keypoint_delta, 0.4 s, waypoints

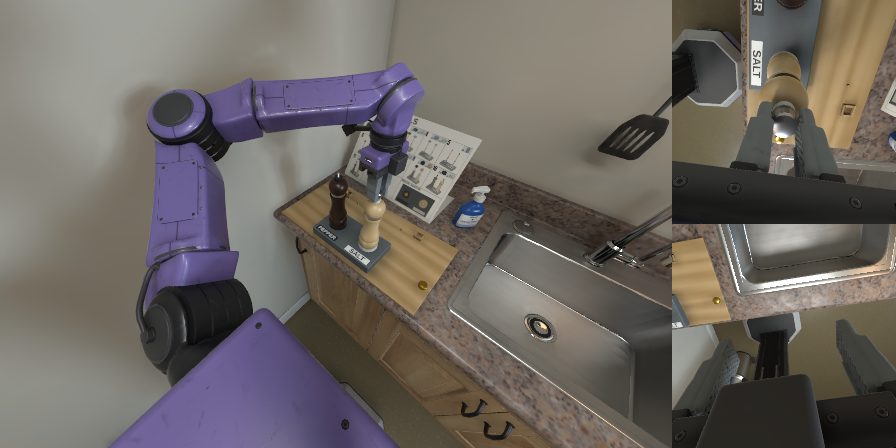R 480 117 170, 0 100 0, 76 0 -66, 94. L 98 349 407, 0 100 0, 74 0 67, 23. Base. Head 41 49. Camera 603, 0 75 66, 100 0 0

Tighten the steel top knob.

R500500500 L500500500487500465513500536
